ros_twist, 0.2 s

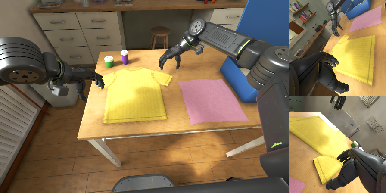R 617 -171 68, 0 0 -100, 8 100 0, 67, tips 13 0 105, 17 79 106, 3 80 105, -10 79 102, -23 82 89. L 416 152 139, -1 1 -100, -79 62 1, 60, tips 13 -2 105, 18 -75 105, 3 -75 105, -10 -76 102, -23 -77 91. Base. Camera 129 -5 461, 62 -5 -79, -8 -100 0

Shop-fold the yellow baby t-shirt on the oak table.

right_twist: {linear: {x: -0.002, y: 0.001, z: -0.022}, angular: {x: 0.00, y: 0.00, z: 0.00}}
right_gripper: {position: 0.062}
right_thumb: {thumb_x: 0.000, thumb_y: -0.018, thumb_z: -0.003}
right_index: {index_x: 0.000, index_y: 0.000, index_z: 0.000}
right_middle: {middle_x: 0.000, middle_y: -0.009, middle_z: 0.000}
right_ring: {ring_x: 0.000, ring_y: -0.006, ring_z: 0.000}
right_little: {little_x: 0.000, little_y: 0.007, little_z: -0.003}
left_twist: {linear: {x: -0.024, y: -0.156, z: -0.037}, angular: {x: 0.00, y: -0.02, z: -0.58}}
left_gripper: {position: 0.039}
left_thumb: {thumb_x: 0.003, thumb_y: -0.046, thumb_z: -0.004}
left_index: {index_x: 0.000, index_y: 0.029, index_z: -0.002}
left_middle: {middle_x: 0.000, middle_y: 0.022, middle_z: -0.002}
left_ring: {ring_x: 0.000, ring_y: 0.010, ring_z: 0.000}
left_little: {little_x: -0.002, little_y: 0.007, little_z: 0.002}
cmd_vel: {linear: {x: 0.000, y: 0.000}, angular: {z: 0.00}}
